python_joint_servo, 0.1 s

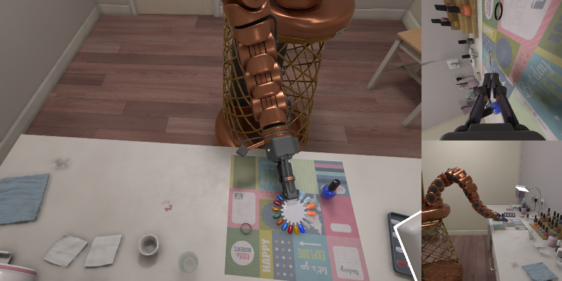R joints 19 20 30 27 120 14 73, 660 -275 43, 90 -6 -42, -42 2 -91, 2. Torso joints 590. Camera 852 -503 614, -56 12 -82, 26 97 -3
arm.servo_j([0.332, 0.347, 0.522, 0.478, 2.086, 0.247, 1.276])
arm.gripper.move(0.002)
torso.move(0.590)

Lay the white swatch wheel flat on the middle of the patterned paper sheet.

arm.servo_j([0.335, 0.348, 0.521, 0.478, 2.081, 0.249, 1.284])
arm.gripper.move(0.000)
